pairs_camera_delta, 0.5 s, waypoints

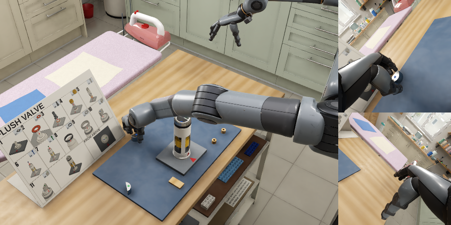R 234 -303 1577, 0 74 68, -89 -31 34, 96, tips 17 -13 122, 29 106 123, 6 107 125, -18 107 121. L -126 86 1460, 0 74 67, 47 59 -65, 41, tips 16 -18 124, 26 -75 125, 6 -75 125, -13 -40 67. Base. Camera 1940, 0 -74 -68

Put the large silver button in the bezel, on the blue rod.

R: position x=+0 y=+0 z=+0 | L: position x=+0 y=+0 z=+0 grip=-16 thumb thumb_x=+1 thumb_y=-11 thumb_z=-1 index index_x=-1 index_y=+7 index_z=+0 middle middle_x=+0 middle_y=+7 middle_z=+0 ring ring_x=+0 ring_y=+0 ring_z=-1 | base forward=+0 left=+0 turn_left=+0.0
